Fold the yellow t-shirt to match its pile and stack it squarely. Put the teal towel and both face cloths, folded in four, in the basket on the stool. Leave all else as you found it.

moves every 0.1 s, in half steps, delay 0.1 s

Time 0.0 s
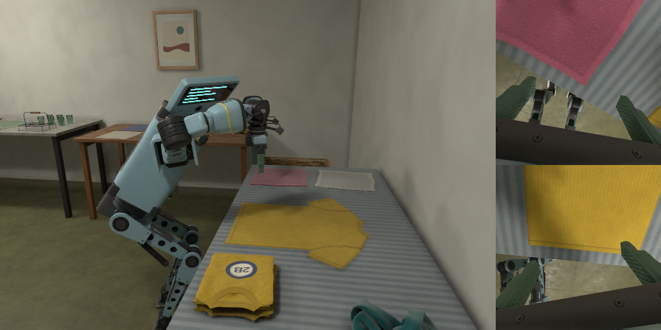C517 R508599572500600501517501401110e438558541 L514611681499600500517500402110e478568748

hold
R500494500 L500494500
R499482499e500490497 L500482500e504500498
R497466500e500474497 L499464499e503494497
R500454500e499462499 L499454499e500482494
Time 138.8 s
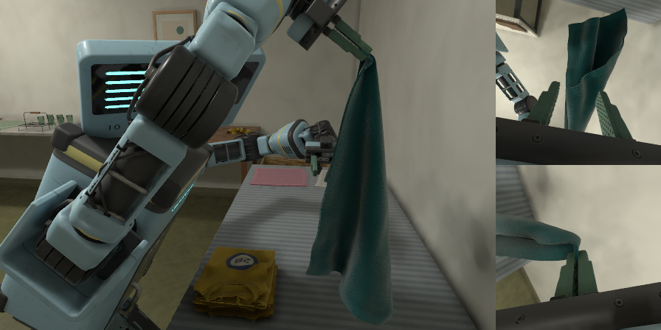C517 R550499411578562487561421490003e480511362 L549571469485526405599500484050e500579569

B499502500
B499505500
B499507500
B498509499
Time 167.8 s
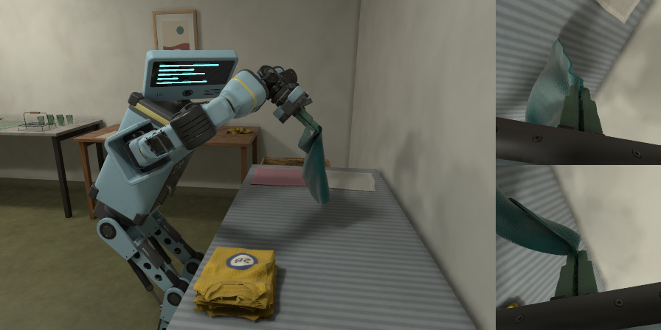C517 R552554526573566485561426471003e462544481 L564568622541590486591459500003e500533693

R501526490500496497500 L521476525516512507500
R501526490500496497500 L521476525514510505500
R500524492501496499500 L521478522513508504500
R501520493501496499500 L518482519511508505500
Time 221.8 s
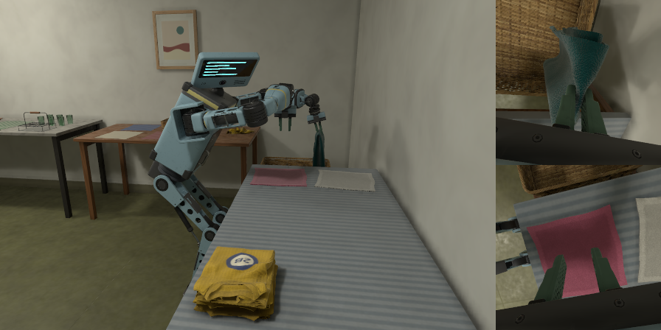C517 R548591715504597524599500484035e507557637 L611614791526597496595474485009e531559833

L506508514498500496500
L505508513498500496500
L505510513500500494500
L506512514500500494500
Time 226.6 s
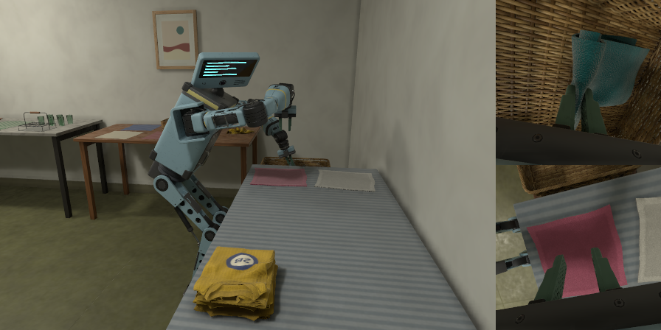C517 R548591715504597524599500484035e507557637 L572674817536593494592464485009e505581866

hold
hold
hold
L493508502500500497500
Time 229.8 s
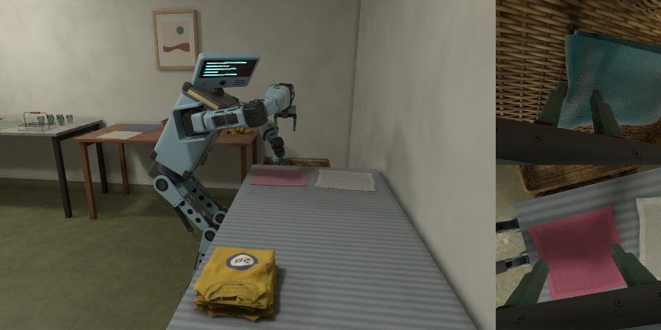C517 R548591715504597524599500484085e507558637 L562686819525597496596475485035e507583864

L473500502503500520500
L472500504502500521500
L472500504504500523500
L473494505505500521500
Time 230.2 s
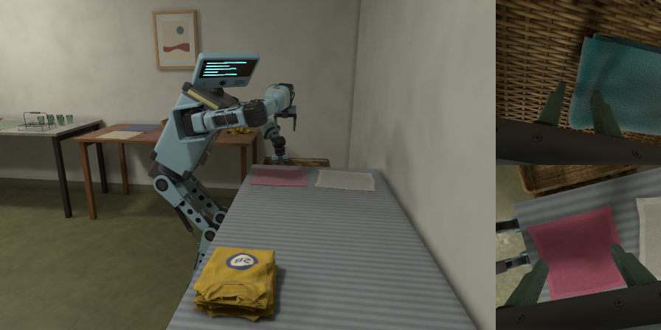C517 R548591715504597524599500484085e507558637 L556686820509600498598491484035e508583863

L480468503502500516500
L489438500502500510504
L504426493
L519426482500500503504e501472501
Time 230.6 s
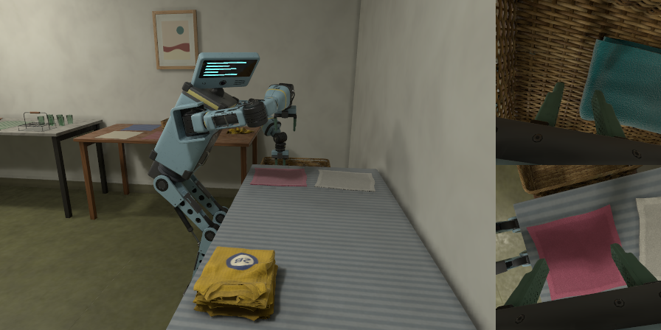C517 R548591715504597524599500484085e507558637 L553675820501600500599499484039e506578866

L526428478e511468494
Re497496497 L526430478500500500503
L525430479
L528430479500500500504
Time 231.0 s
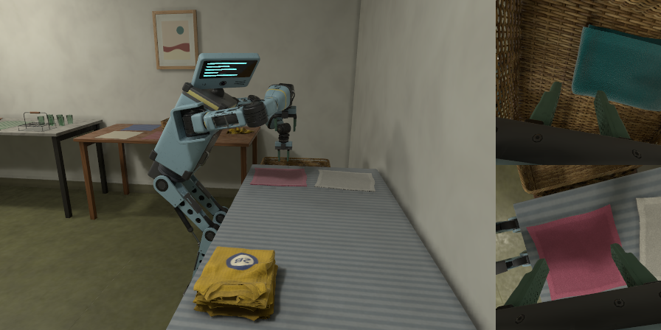C517 R548591715504597524599500484085e507557637 L559659815501600500599499484046e508572865

L528430479
L528430476501500501506
L525436471
L524442465500500500507
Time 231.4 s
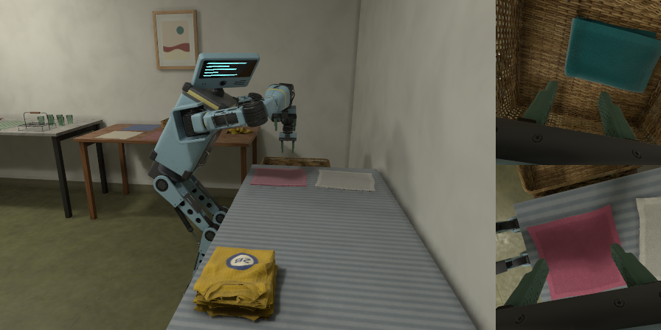C517 R548591715504597524599500484085e507557637 L565644810500600500599500484056e511567861

L524444462
L523442461500500500506
L521444463
L523444461500500500506e523472470
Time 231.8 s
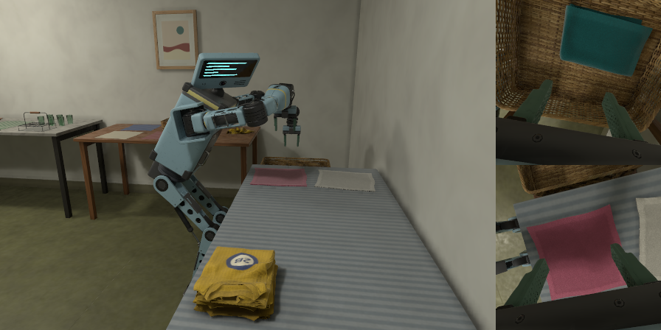C517 R548591715504597524599500484085e507557637 L570632801500600500599500484069e516563856

L523444461e522468468
L523446464
L512468478
hold
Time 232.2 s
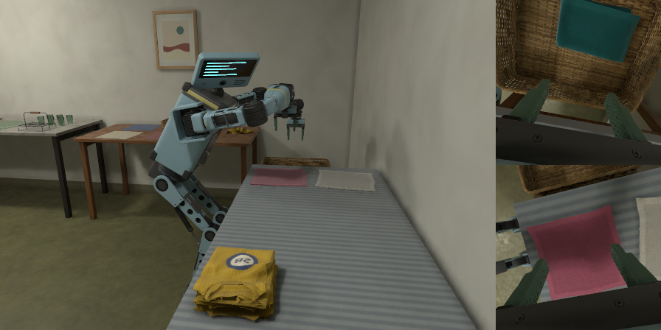C517 R548592714504597524599500484085e507557637 L574621794500600500599500484075e520558850

hold
hold
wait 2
L500502500
hold
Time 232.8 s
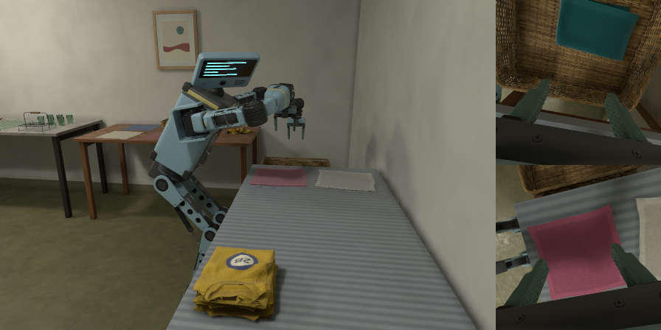C517 R548591715504597524599500484085e507557637 L574621794500600500599500484075e520558850

hold
hold
R490508485499500501496 L485500483500500500497
R478516468496500502491 L468500467
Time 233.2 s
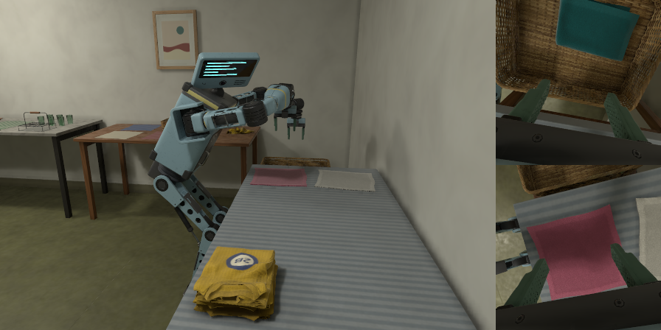C517 R547592714504597524599500484081e506557636 L573622793500600500599500484072e520558850

R470520459 L457500455500500500496
R468524459494500500495 L455500452500500500491
R465528456494500500500 L452500449
R463530455494500500493 L450500448500500500495e508488486
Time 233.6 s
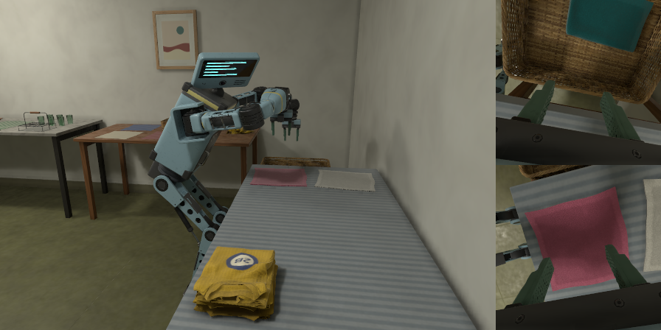C517 R540597704503598520599500484071e501560627 L563622783500600501599500484063e522557848

R462532453493500502500 L446500444e511484480
R460536452493500502494 L443500441499500501494
R459540453493500502500 L442500442
R459542456493500502493 L440500441499500501496
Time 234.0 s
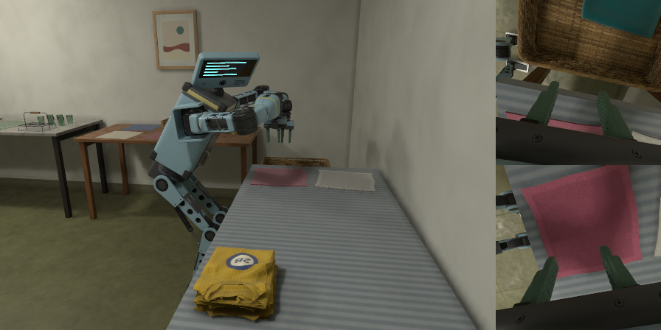C517 R532605694503599515599499484058e494564618 L550622770500600500599500484052e525554843

R459544459493500502500e466512466 L440502441
R459544459493500502495 L440504441500500500495e520486455
R459546462493500502500 L440510441
R459548465493500502495 L442518442500500500496
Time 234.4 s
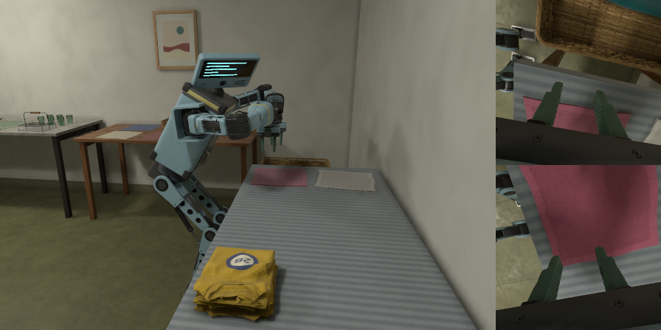C517 R523615685502599510599500484046e487567611 L537623757501600500599500484043e529552833

R461550466493500502500 L443528447
R464550469493500502496 L447530448499500501497
R464552471493500502500 L447534451
R467550474493500502496 L450536453500500500497e518506437
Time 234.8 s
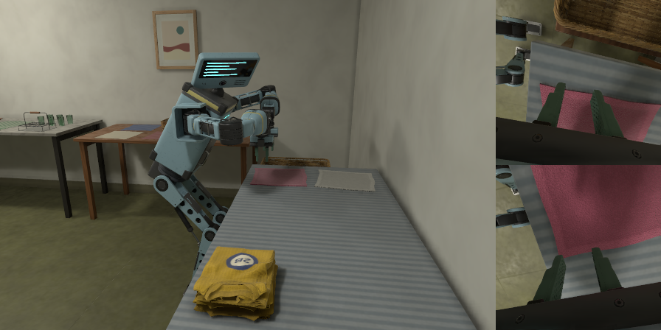C517 R514626678501600505599500484037e480572606 L525629746500600500599500484036e534554820

R468548478 L453536456
R471546481496500502497 L456536459500500500497
R474542484494500500500 L462534464
R480536487494500500500 L468528470
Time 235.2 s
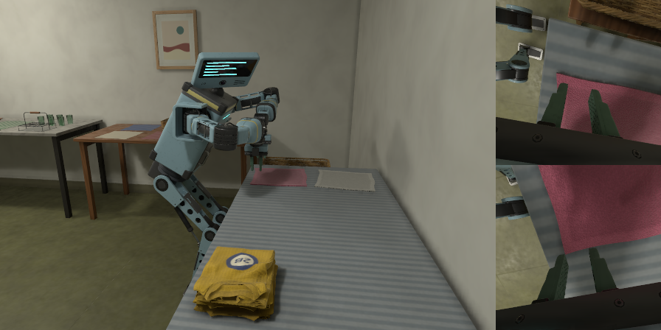C517 R508636674500600501599500484030e475577603 L515637737500600501599500484030e537557807

R487522491 L481516482
hold
R499500501
hold
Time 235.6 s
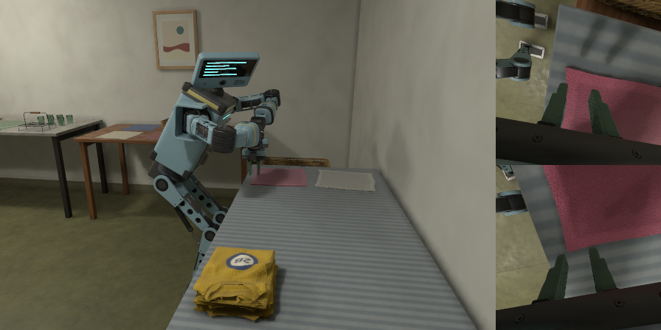C517 R506639673500600500599500484030e474578602 L513639735500600500599500484030e537559804

L500500500
hold
R500510500 L500510500
R503528500 L501530501
R503542500 L501542501
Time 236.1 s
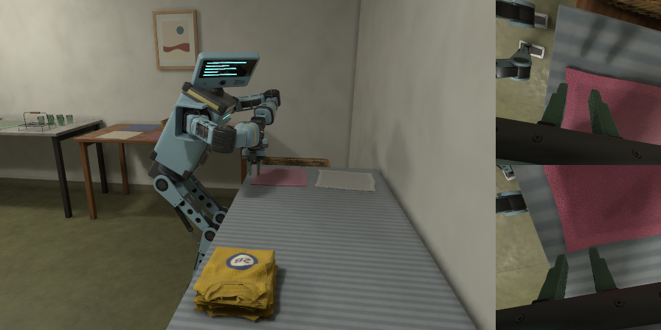C517 R506641673500600500599500484030e474579603 L513641735500600500599500484030e538561803

R503546500e504516504 L501546501
R501538501 L501538501
R500522500 L500524500
R500512500 L500512500
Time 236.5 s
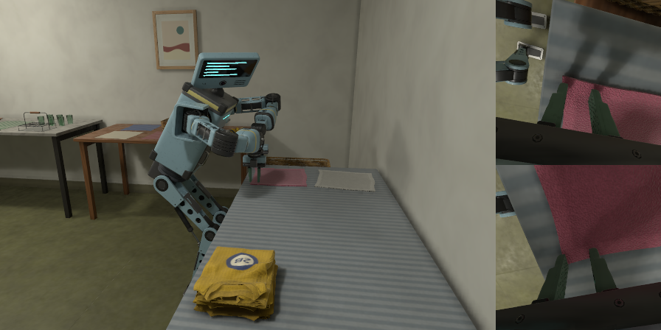C517 R506649673500600500599500484030e475582603 L513650735500600500599500484030e538566802

R500512500 L500510500
L500508500e500498494
R500504500
hold
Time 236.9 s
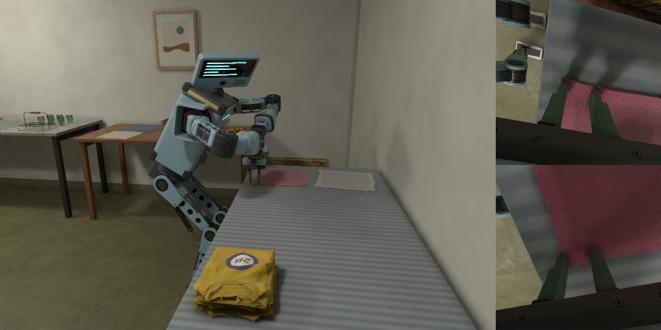C517 R506651673500600500599500484030e475583603 L513651735500600500599500484030e538566802

hold
R501504501500500500494 L501506501500500500495
R503504500500500500490 L503506500500500500490
R504504498 L504506501
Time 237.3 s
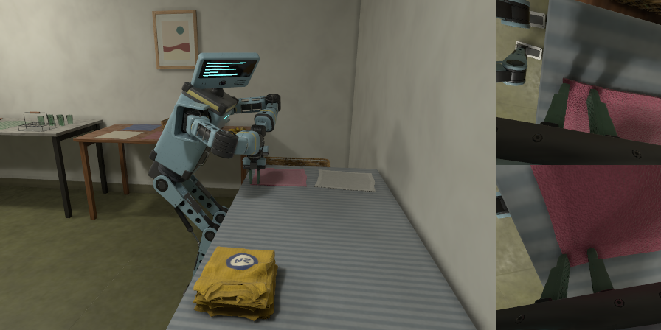C517 R507651673501600500599499484021e475583603 L513651735501600500599499484021e538566802

R504504498501500501494 L506506500499500501493
R507504498 L508506500
R507504498500500500494 L508506500500500500495
R507504498 L508506500
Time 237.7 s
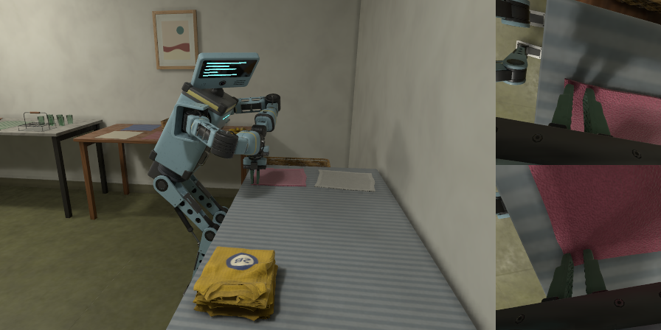C517 R507651673500600501599500484010e475583603 L514651735500600500599500484011e538566803

R507504498499500501497 L507506498501500499496
L508506500
R507504498500500500495 L508506500
R508504497 L510506498
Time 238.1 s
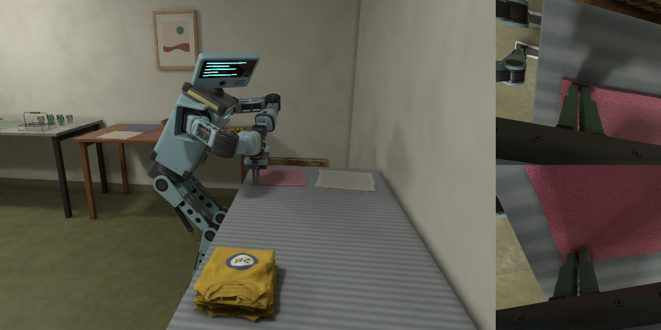C517 R508651673500600500599500485000e476583604 L515651735500600500599500484005e538566802

R507504498 L510506498500498500495
hold
L504506501500500500500
hold
hold
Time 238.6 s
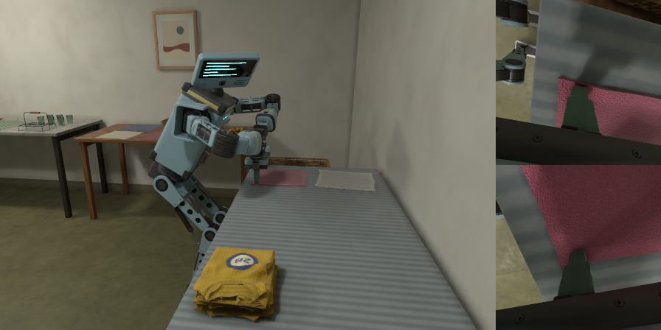C517 R509651673500600500599500485000e476583604 L516651735500600500599500484000e538566803

R506490497500502500510 L506492500500500500510
R508474497500502500513 L508476500500500500513
R513462498 L513464498
R517458499499498499513 L517458497501500499513
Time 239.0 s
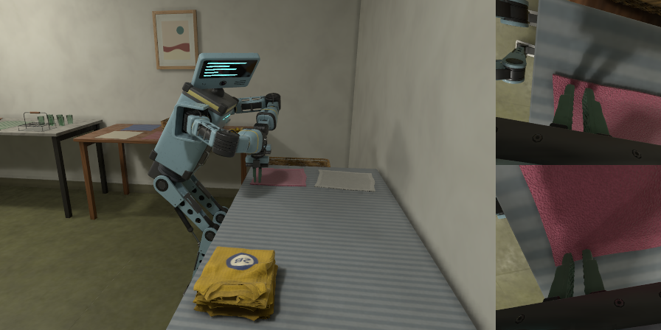C517 R511646672500600500599500484013e476581604 L517646734500600500599500484013e538563804

R527458501 L527456495
R537458502500500500514e517474508 L535458492500500500513
R545464501e522476512 L545464490
R548472501500500500512 L548472490500500500512
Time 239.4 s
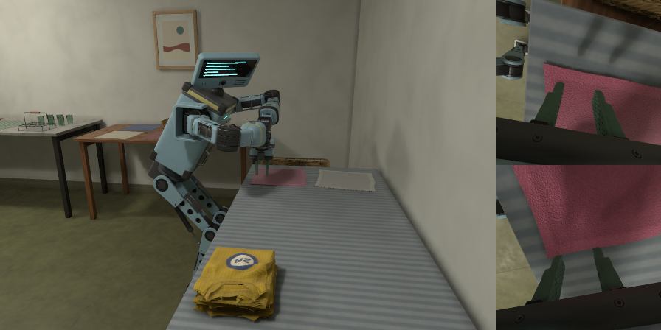C517 R518637672500600500599500484040e480576606 L525638733500600500599500484039e537559806

R550482500 L548482490
R550490500500500500510 L546490489500500500511
R548494498 L546494489
R547496500500500500508 L546496489499500499508
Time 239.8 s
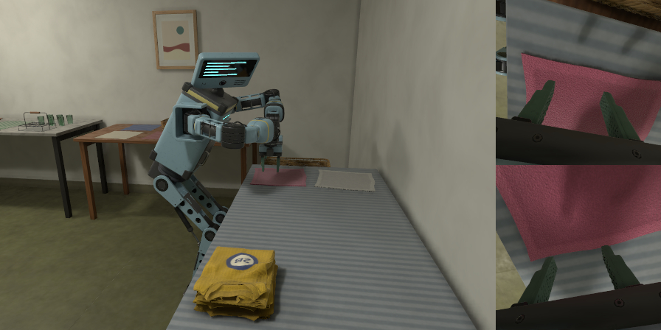C517 R529634672500600500599500484062e485575609 L535635730499600500599501484062e537559805

R544498500 L543498489e500498492
R538500500 L538500492
R523498499 L523498496
L506500500
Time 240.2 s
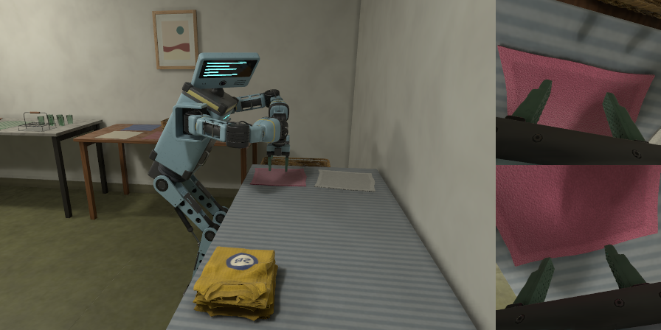C517 R537634672500600500599500484070e489575612 L543634729500600500599500484070e537559804

hold
hold
R500530497 L499528499
R498558493500500500503e496522499 L497556497
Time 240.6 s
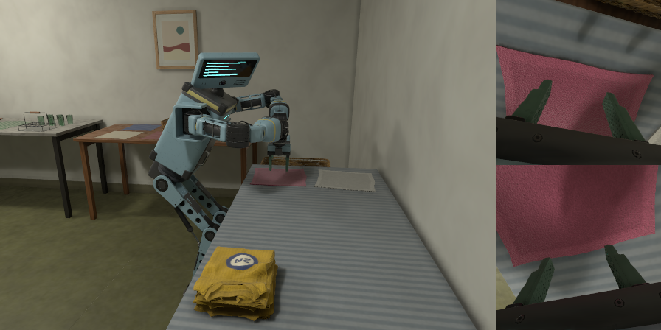C517 R537636672500600500599500484070e488576612 L542636729500600500599500484070e538560803

R497568492e494524497 L497568494
R498562493e496522499 L497562494
R498544496 L496546499
R499524499 L500522500500500500500
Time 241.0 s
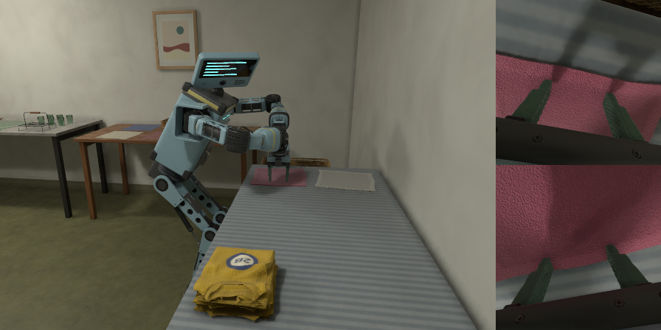C517 R536649671500600500599500484073e488581612 L542650728500600500599500484070e539567801

R500514500 L500514500
R500512500 L500512500
R500508500500500500497 L500508500
hold
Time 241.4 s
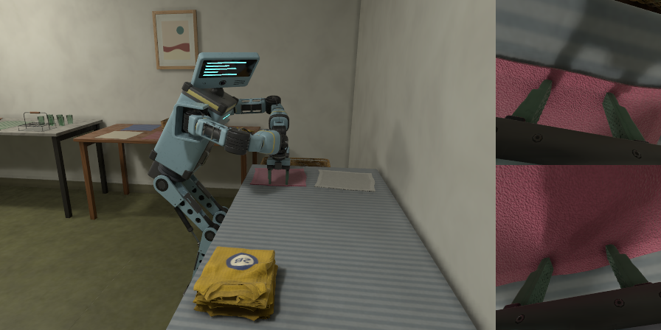C517 R536651671500600500599500484070e488582612 L542651728500600500599500484070e539568800

hold
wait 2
R500504500500500500495 L500506500500500500495
hold
hold
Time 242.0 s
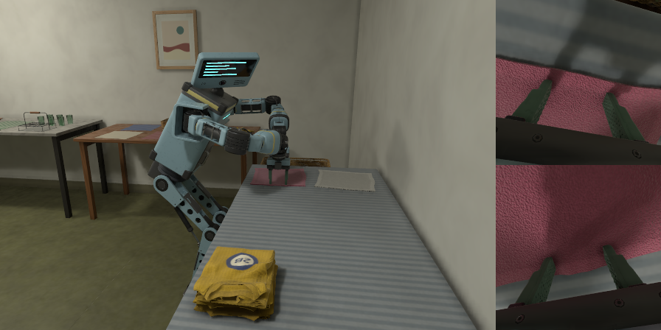C517 R536651671500600500599500484066e488582612 L542651728500600500599500484066e539568800

hold
R500504500500500500494 L500506500500500500493
hold
hold
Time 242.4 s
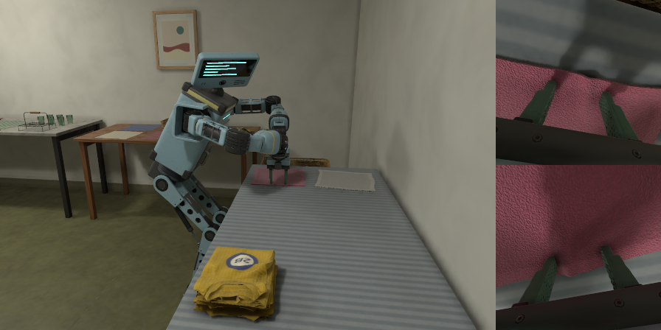C517 R536651671500600500599500484060e488582612 L542651728500600500599500484060e539568800

hold
R500504500500500500493 L500506500500500500494
hold
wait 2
R500504500500500500494 L499506501500500500493
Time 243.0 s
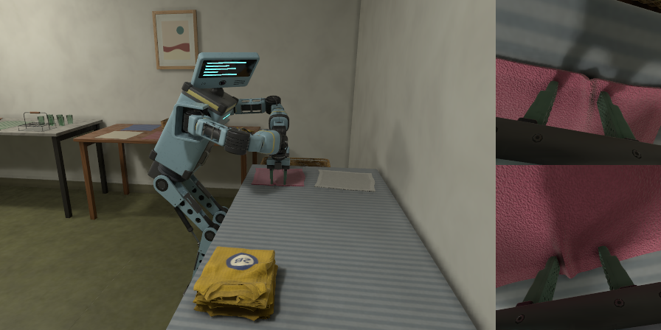C517 R536651671500600500599500484054e488582612 L542651728500600500599500484055e539568800

hold
hold
hold
R501504499501500501493 L500506500501500499493
hold
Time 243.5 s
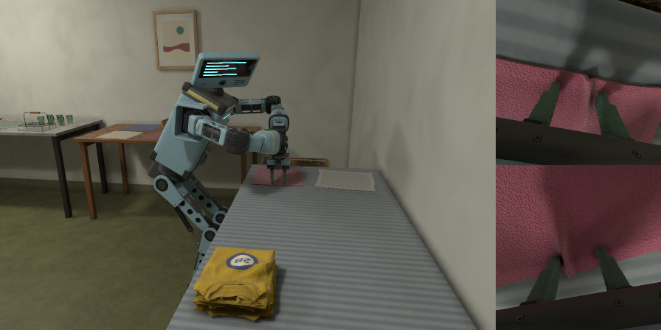C517 R536651671500600500599500485042e488582612 L542651728500600500599499484042e539568800

L501506501501500501500
hold
R500504500500502500494 L501506501500500500494
hold
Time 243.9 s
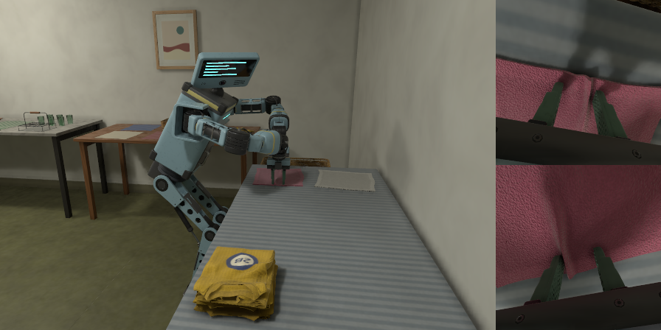C517 R536651671500600500599500484036e488582612 L542651728500600500599500484036e539568800

hold
hold
R500504500500500500493 L500506500500500500493
hold
hold
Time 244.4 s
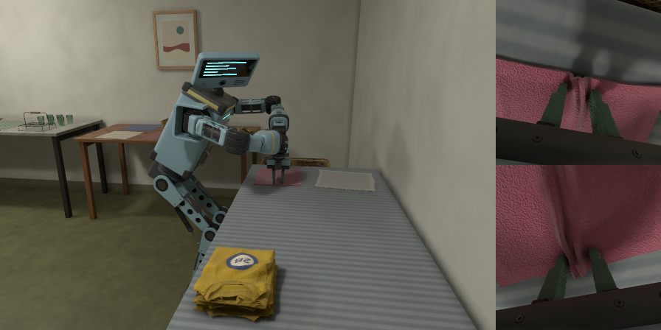C517 R536651671500600500599500484030e487582612 L542651728500600500599500484030e539568800

hold
R499504499500500500494 L499506501500500500493
hold
hold
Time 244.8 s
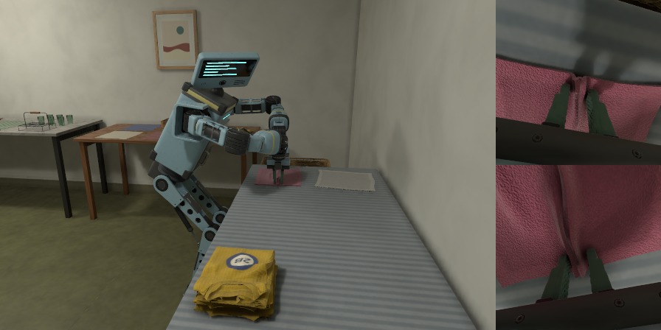C517 R536651671500600501599500484024e487582612 L542651728500600500599499484024e539568800

hold
R501506499499500501494 L501506501501500501494
hold
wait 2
R500504500500500500493 L499506501500500500493
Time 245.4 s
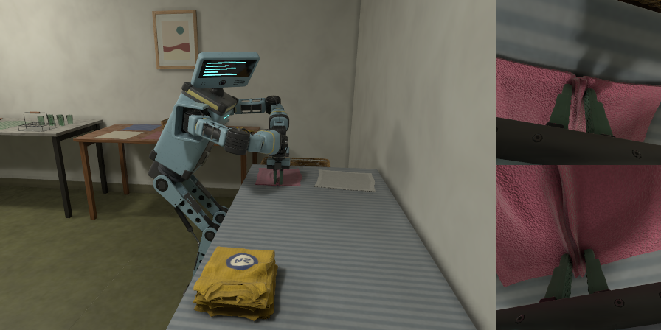C517 R536651671500600500599500484019e488582612 L542651728500600500599500484018e539568800

hold
hold
hold
R501504499500500500495 L500506500500500500495
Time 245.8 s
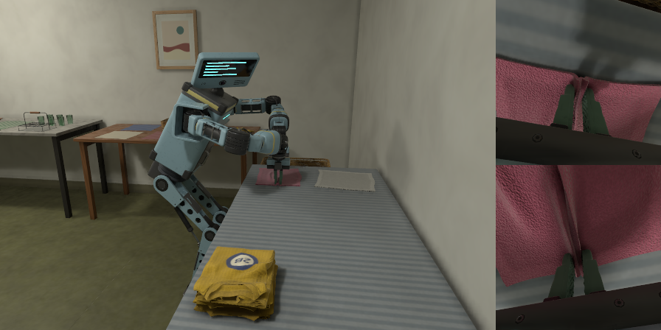C517 R536651671500600500599500484013e488582612 L542651728500600500599500484013e539568800

hold
hold
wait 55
R501496499 L501496501
R501484499 L501486501
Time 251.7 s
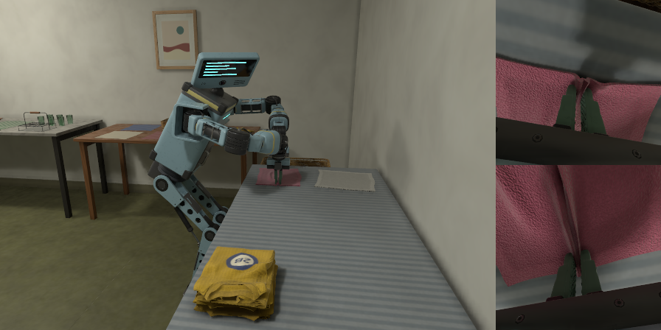C517 R536651671500600500599500484008e488582612 L542651728500600500599500484008e539568800

R504476498 L503476500
R503472500 L504470498
R504468498 L506466500
R504466498 L508466500
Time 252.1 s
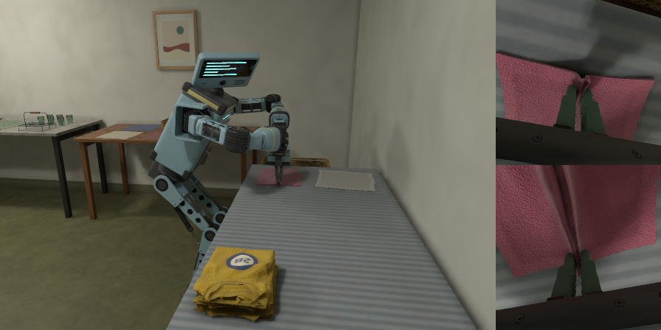C517 R537645671500600500599500484008e488580612 L543644728500600500599500484008e538565801

R506466500 L510466498
R508466500 L513464498
R511464497 L516462498
R511466497 L516464498
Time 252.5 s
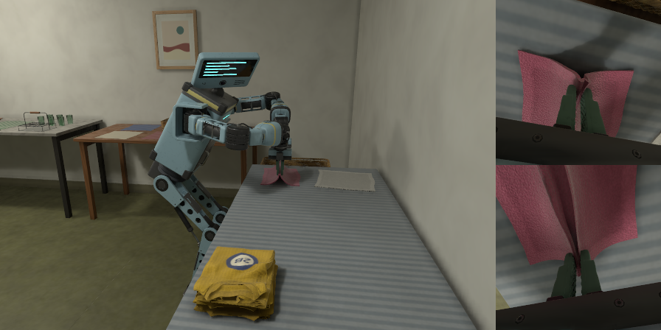C517 R539636670500600500599500484008e488577612 L546636727500600500599500484008e538561802

R516466498e506478503 L518464498
R516464498 L520466497e498480496
R517466497 L521468498e496480493
R520468497 L523468496
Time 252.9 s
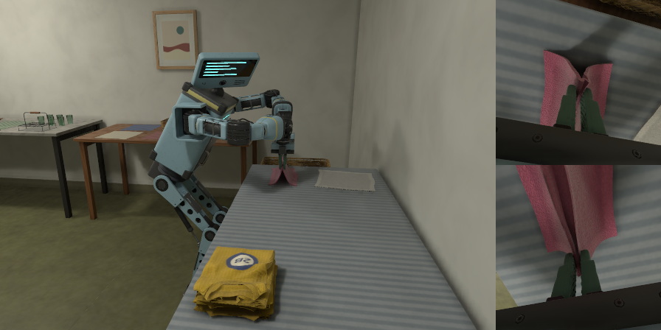C517 R542629670500600500599500484008e489572613 L550629726500600500599500484008e537557802

R518474498 L523476496
R520474497 L525474496
R518478495 L525478496
R520478497 L524480495
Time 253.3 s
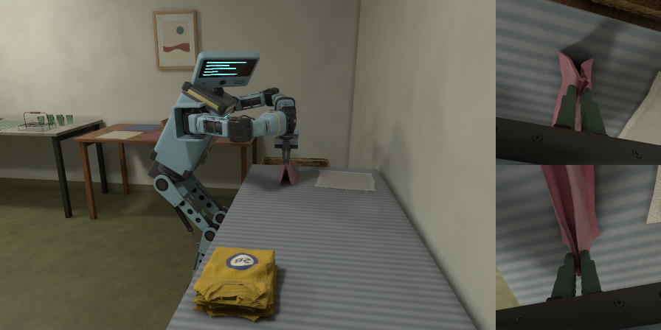C517 R546624669500600500599500484008e491570614 L555623726500600500599500484008e537556800

R520480497 L523484496
R515484495 L520486497
R508492497 L513492498
R503498500
